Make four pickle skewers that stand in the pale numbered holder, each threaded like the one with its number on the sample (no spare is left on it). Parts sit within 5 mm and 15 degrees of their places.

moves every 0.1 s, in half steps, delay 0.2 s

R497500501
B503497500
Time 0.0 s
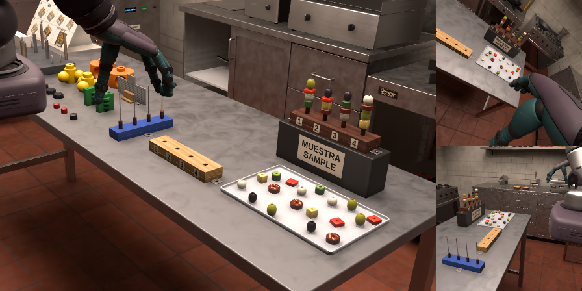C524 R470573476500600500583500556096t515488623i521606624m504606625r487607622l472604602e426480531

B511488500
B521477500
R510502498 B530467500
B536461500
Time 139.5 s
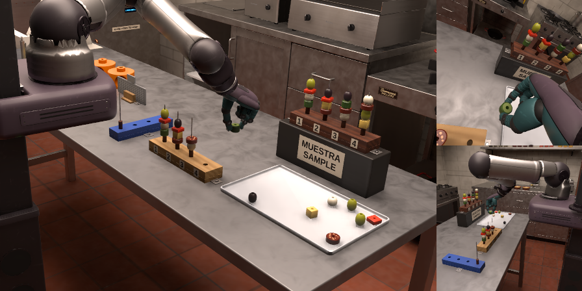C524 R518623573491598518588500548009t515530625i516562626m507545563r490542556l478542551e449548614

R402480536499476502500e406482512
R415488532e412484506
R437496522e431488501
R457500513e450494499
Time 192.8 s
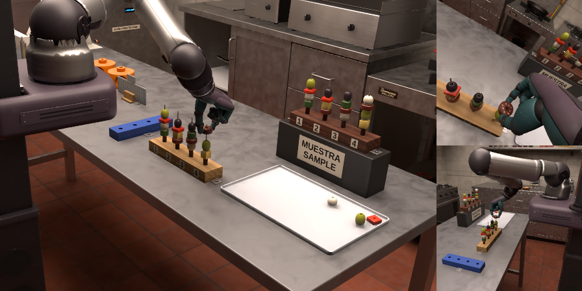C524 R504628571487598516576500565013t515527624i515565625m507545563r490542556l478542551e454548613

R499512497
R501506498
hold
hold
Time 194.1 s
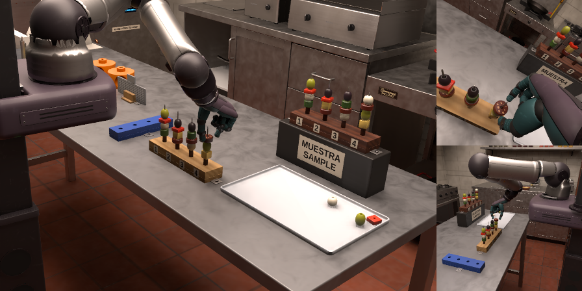C524 R509629567487598516576500564022t515521624i515572625m507544565r490541558l478541552e461549611

R622506439m500500506r500500503l500500503
R631516439m500500502r500500502l500500503
R633522440m499500502r500500502l500500502e601532429
R635526441m499500502r500500502e594534424
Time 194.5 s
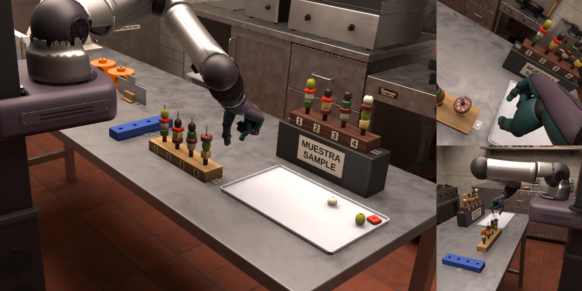C524 R527629558486598516576500565019t515523624i515571626m507543572r490540562l478540557e477553602

R635530441r500500502
R634532443r500500502l501500501
R634532443e576532411
R633534444e573536404
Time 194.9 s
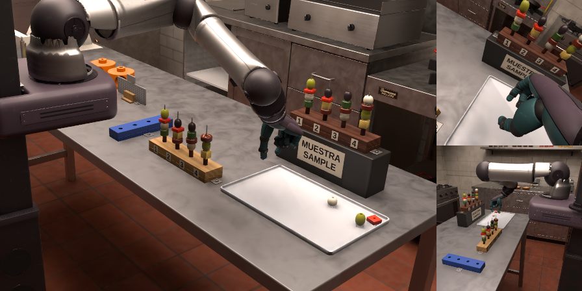C524 R549634548486598516576500565019t515523624i515571626m506543574r490540565l478540558e492558589

R628536446l500499501e565540402
R620538449e556538402
R601540456e546538409
R579542466
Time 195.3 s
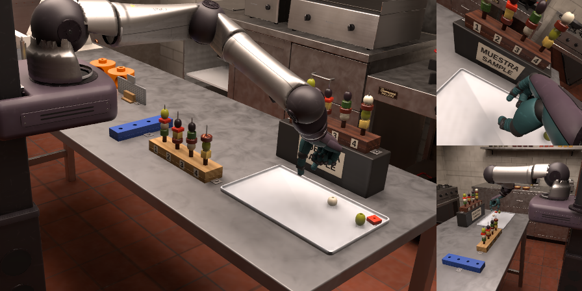C524 R569640540485598516576501565019t515523624i515571626m506543574r490540566l479539560e503564573

R552538478
R529530489
hold
hold
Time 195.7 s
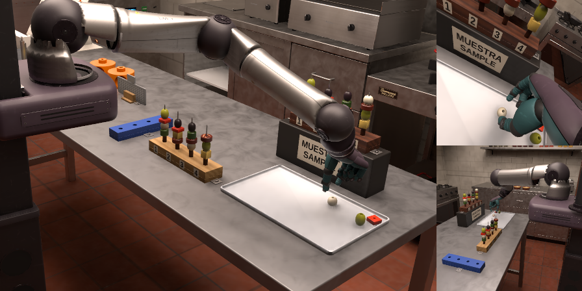C524 R580646535486598516576500565019t515523624i515571626m506543574r490540566l479539560e507568563

R500502500
hold
hold
hold
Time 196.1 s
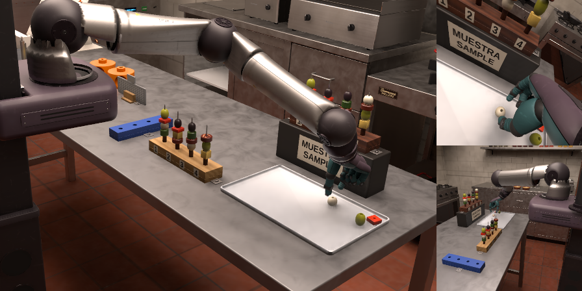C524 R581647535486598516576500564019t515523624i515571626m506543574r490540566l479539560e508569562

hold
hold
R497498501
R497498503
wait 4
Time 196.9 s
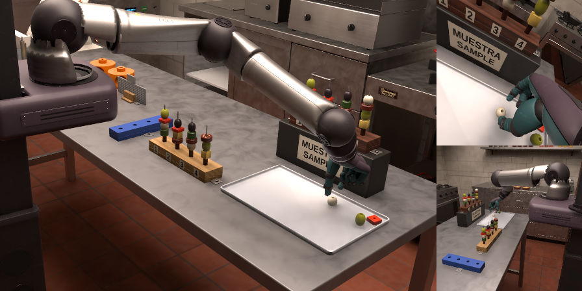C524 R581647535486598516576500564019t515523624i515571626m506543574r490540566l479539560e507569562

R498506499
R497516501
R497528501
R497532501
R498532499
R498528499t500505500i500494500
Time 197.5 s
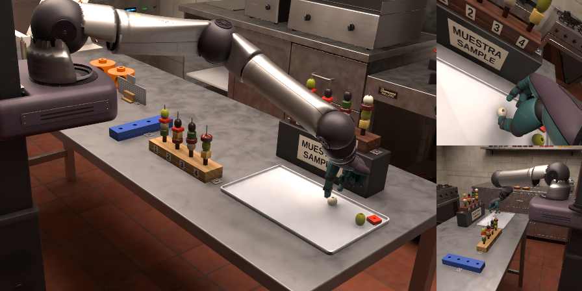C524 R581650536486598516576500564019t515523624i515571626m506543574r490540566l479539560e507571562

R498520499e498516495
R498514499t500505500i500493500e496516498
Rt500505500i500493500
Rt500505500i501493500
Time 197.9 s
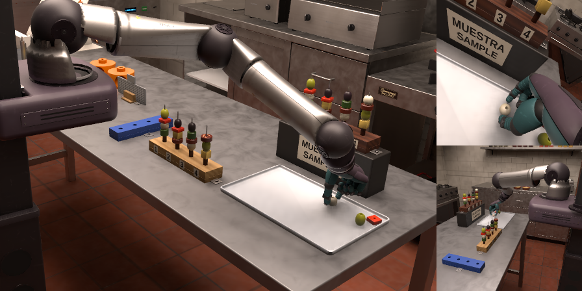C524 R581654536486598516576500565012t515527624i515566626m506543574r490540566l479539560e507573561

Rt500501500i500497499
Rt500505498i501494497m500500499l500500499
Rt500509497i501490496m500500497r500500497l501500497
R498498499i501491497
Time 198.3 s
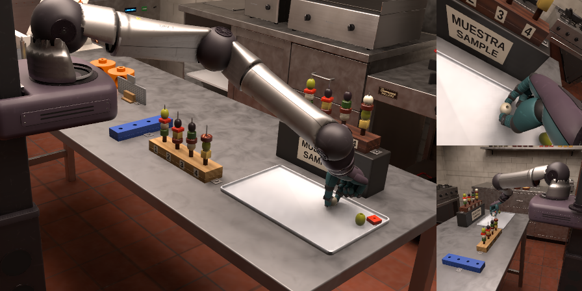C524 R581655536487598516576500564009t515528625i515562626m506543574r490540566l479539560e507574561

R498488499t501509498i501492498m500500497r500500497l501501497
R496474500m500500497r500500497l501501497
R490452502m500500497
R481436507m500500497r500500497l500500498
